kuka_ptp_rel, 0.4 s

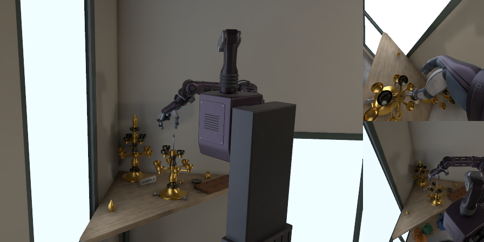R joints 96 55 -88 115 93 -58 5, 465 -96 331, 0 0 -100, 54 84 0, 50, tips 12 8 104, 20 70 105, 5 70 106, -9 34 55, -18 33 50. Torso joints 804. Base. Camera -804 1033 704, 71 -68 -20, -69 -73 2

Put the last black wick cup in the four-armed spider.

PTP_REL {A1 -6.22, A2 9.42, A3 -0.89, A4 -4.29, A5 2.81, A6 3.29, A7 -14.28}
GRIP(49.9)
